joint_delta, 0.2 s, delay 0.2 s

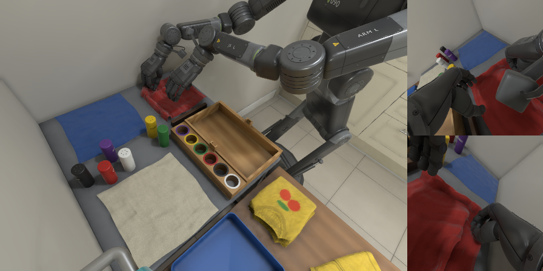R joints 39 18 -21 53 39 -53 -22, 611 -243 14, -2 0 -100, 92 39 -2, 0, tips 16 48 121, 21 58 125, 5 56 124, -13 54 121, -28 56 110. L joints 64 -7 -91 60 29 -75 100, 533 -113 84, 3 -13 -99, -95 -33 2, 60, tips 15 -9 125, 21 -84 125, 4 -84 125, -13 -85 122, -27 -87 109. Torso joints 399. Base. Camera 675 500 608, -25 -57 -78, -95 30 8

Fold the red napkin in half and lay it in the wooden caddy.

R500500500498500501499500t503522488i499483493m500495498r500500500l500500500 L500500500500500500500501t500500500i500500500m500500500r500501500l500500500 B500500500
